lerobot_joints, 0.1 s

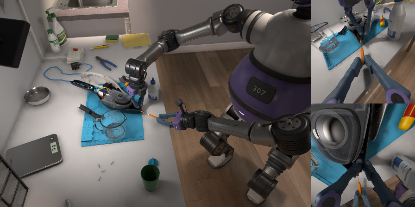R joints 45 49 -44 90 -119 98 114, 512 -375 44, 1 -1 -100, -100 -4 -1, 2. L joints 72 -6 -116 72 -23 -16 -70, 481 -247 30, 36 -85 -39, -92 -39 0, 7. Torso joints 133. Camera 934 297 800, -45 -57 -69, -78 62 -1
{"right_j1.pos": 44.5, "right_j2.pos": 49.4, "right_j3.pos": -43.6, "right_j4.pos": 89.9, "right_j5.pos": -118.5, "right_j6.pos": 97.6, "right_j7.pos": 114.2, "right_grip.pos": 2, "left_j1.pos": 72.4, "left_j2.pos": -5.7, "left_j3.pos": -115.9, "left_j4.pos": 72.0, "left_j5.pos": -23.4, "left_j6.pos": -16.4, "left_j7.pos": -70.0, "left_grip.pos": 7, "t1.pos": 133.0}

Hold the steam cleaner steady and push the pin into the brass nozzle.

{"right_j1.pos": 44.6, "right_j2.pos": 49.4, "right_j3.pos": -43.6, "right_j4.pos": 90.0, "right_j5.pos": -118.4, "right_j6.pos": 97.7, "right_j7.pos": 114.4, "right_grip.pos": 0, "left_j1.pos": 72.4, "left_j2.pos": -6.4, "left_j3.pos": -115.8, "left_j4.pos": 71.1, "left_j5.pos": -23.3, "left_j6.pos": -16.3, "left_j7.pos": -69.9, "left_grip.pos": 0, "t1.pos": 133.0}
